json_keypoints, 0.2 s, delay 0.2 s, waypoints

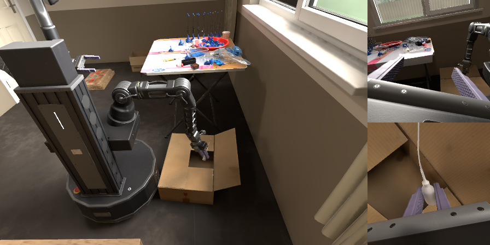R 89 -640 221, -3 -37 -93, -54 -77 33, 25. L 463 103 793, -1 -100 -7, -93 3 -38, 110. Camera -875 -562 1296, 78 5 -62, 1 -100 -6
{"right": {"points": [92.7, -596.1, 332.0, 100.7, -623.1, 213.3, 76.4, -657.5, 227.8]}, "left": {"points": [463.4, 223.0, 800.9, 402.4, 105.4, 768.1, 522.8, 101.2, 817.0]}}

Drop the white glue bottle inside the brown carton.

{"right": {"points": [99.9, -593.5, 266.1, 104.3, -630.2, 151.5, 93.2, -645.7, 157.8]}, "left": {"points": [462.7, 223.1, 801.3, 401.8, 105.5, 768.4, 522.2, 101.3, 817.3]}}
